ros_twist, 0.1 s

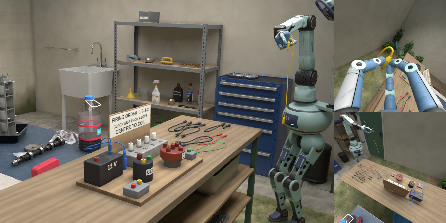R 497 360 1404, 48 84 -24, 86 -50 -2, 6, tips 0 -21 146, 5 2 146, -6 2 146. Base. Camera 1857 1957 1491, -38 -90 -24, -92 38 3

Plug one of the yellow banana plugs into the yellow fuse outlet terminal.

twist: {linear: {x: 0.000, y: 0.000, z: 0.000}, angular: {x: 0.00, y: 0.00, z: 0.00}}
gripper: {position: 0.011}
thumb: {thumb_x: 0.000, thumb_y: 0.000, thumb_z: 0.000}
index: {index_x: 0.000, index_y: 0.000, index_z: 0.000}
middle: {middle_x: 0.000, middle_y: 0.000, middle_z: 0.000}
cmd_vel: {linear: {x: 0.000, y: 0.020}, angular: {z: -0.04}}
